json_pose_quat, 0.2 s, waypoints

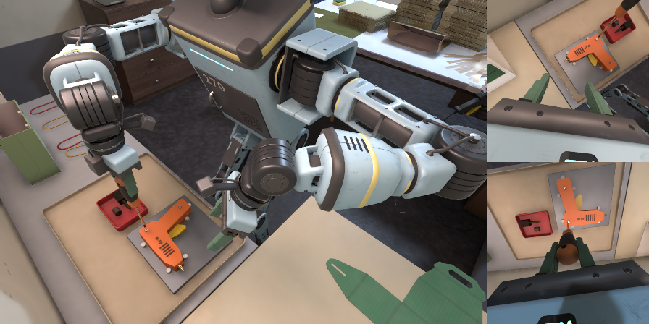R 502 99 234, 0 0 -100, -11 99 0, 32. L 426 304 206, 36 -34 -87, -70 -72 -1, 68. Base. Camera 606 555 712, -50 -49 -71, -70 71 1
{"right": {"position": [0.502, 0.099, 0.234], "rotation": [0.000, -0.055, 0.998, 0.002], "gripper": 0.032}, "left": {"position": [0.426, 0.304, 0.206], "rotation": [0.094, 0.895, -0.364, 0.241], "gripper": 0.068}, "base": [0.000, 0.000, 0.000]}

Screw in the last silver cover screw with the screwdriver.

{"right": {"rotation": [0.002, -0.298, 0.954, 0.004], "gripper": 0.001}}
